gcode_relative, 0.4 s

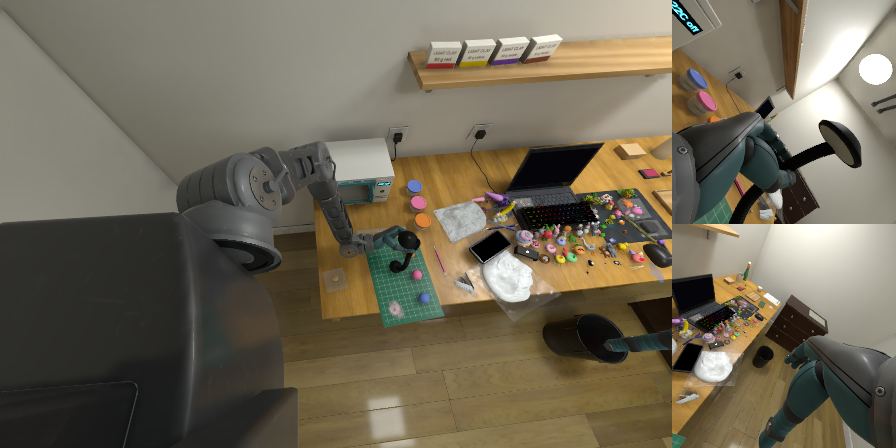R 610 38 530, 0 0 -100, 100 0 0, 96, tips 15 -12 123, 21 106 124, 4 106 125, -13 107 122. L 444 342 158, 75 -64 17, -63 -77 -10, 13, tips 15 -30 124, 20 -58 126, 4 -57 125, -13 -56 121. Base. Camera 165 63 899, 3 46 -89, 100 -7 0

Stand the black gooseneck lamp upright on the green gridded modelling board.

T2 G91 G1 X0.0 Y0.0 Z0.0 A0.0 B0.0 C0.0 S14.9
T2 M100 (thumb) 2.2 20.2 6.1
T2 M100 (index) -0.6 -13.5 4.3
T2 M100 (middle) -0.1 -5.7 2.4
T2 M100 (ring) -0.2 -3.5 0.5
